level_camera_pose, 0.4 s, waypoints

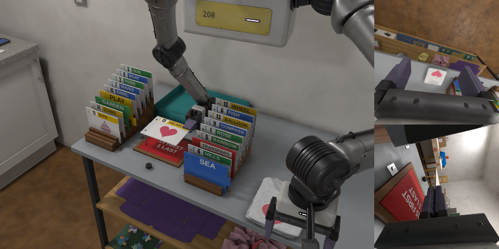R 4 849 1189, -51 7 -86, -4 -100 -6, 2. L 206 556 434, 0 100 0, -92 0 40, 94. Base. Camera 943, 0 57 82, 100 0 0
R501712547449507414496400494002 L552639358500600500408500540094 B500500500

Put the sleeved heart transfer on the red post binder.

R500713547449507414496400494000 L551639358
